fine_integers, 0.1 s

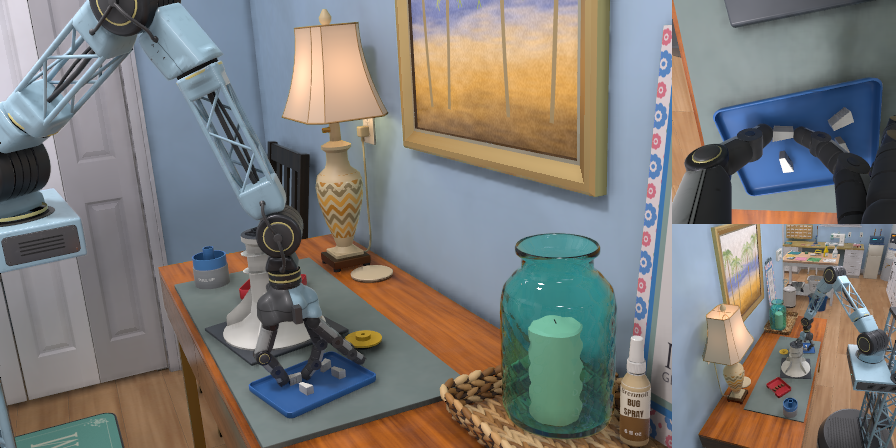R 457 -471 800, -1 0 -100, 99 -14 -1, 23, tips 0 -25 176, 30 122 160, 0 21 178, -30 121 160. Camera -22 -1596 1414, 45 85 -26, 87 -49 -8
45722,-47083,79967,-23682,-20581,57,2346,0,-2546,17611,3034,12154,15987,0,2130,17821,-3034,12137,16001

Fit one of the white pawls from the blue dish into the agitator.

45754,-47121,79819,-23705,-20596,9,605,0,-1628,17317,3034,11954,16187,0,731,17326,-3034,11937,16201
